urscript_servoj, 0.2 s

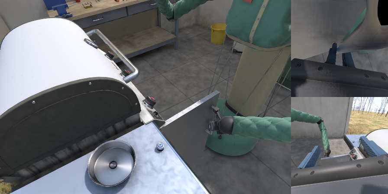R joints 4 55 17 141 -59 52 -49, 495 -251 1247, 27 96 -7, 92 -23 32, 110. L joints 73 50 -129 112 -79 27 -75, 455 164 610, -27 -54 -80, -90 44 0, 16. Torso joints 699. Camera 1036 540 1456, -30 -66 -69, -87 49 -9
servoj([0.0665, 0.9601, 0.3040, 2.4668, -1.0226, 0.9072, -0.8585]) # right
rq_move(0) # right
servoj([1.2708, 0.8683, -2.2432, 1.9620, -1.3737, 0.4734, -1.3148]) # left
rq_move(218) # left
set_torso([0.699])

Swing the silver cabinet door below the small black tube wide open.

servoj([0.0662, 0.9586, 0.3032, 2.4650, -1.0214, 0.9089, -0.8609]) # right
servoj([1.2369, 0.9461, -2.1633, 1.9062, -1.2717, 0.6614, -1.6095]) # left
rq_move(255) # left
